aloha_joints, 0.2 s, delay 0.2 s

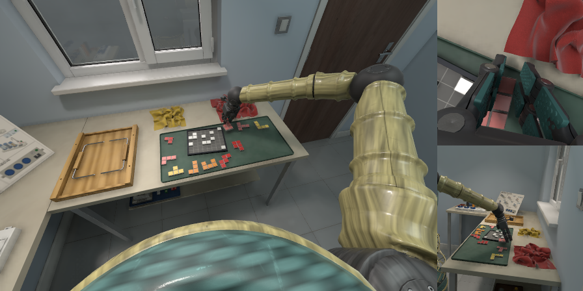R joints 101 42 60 94 -104 -49 50, 886 -220 62, 41 7 -91, 17 -98 0, 23. Torso joints 655. Camera 127 -16 701, 65 -13 -75, -20 -98 0
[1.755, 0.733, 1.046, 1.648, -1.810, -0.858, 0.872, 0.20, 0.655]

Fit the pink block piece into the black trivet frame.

[1.744, 0.787, 1.094, 1.742, -1.621, -0.791, 0.254, 0.12, 0.657]
